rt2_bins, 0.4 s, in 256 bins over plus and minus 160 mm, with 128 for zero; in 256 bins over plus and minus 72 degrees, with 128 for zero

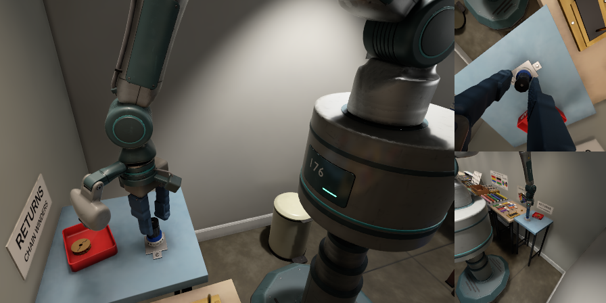R 557 -81 67, -1 0 -100, 81 59 -1, 34. Base. Camera 580 373 496, -36 -80 -49, -92 40 3

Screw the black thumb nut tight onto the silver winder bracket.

0 120 132 128 128 127 215 158 128 128 128
